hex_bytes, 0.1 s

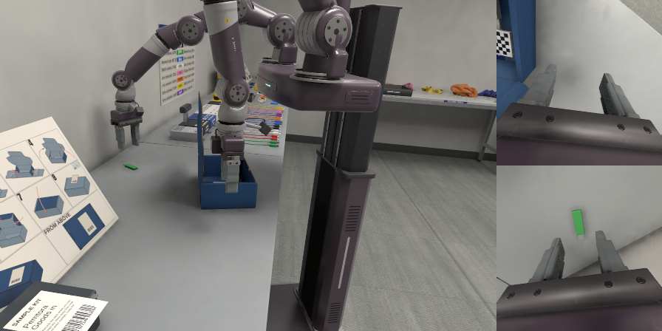R -401 386 1148, 1 100 -1, -55 0 -84, 49. L -26 342 772, 1 100 0, 21 0 -98, 67. Base. Camera 478, 2 36 93, 100 -6 0

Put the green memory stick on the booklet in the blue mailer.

8017FC8228008008007AF8008008008008008004AB800800800
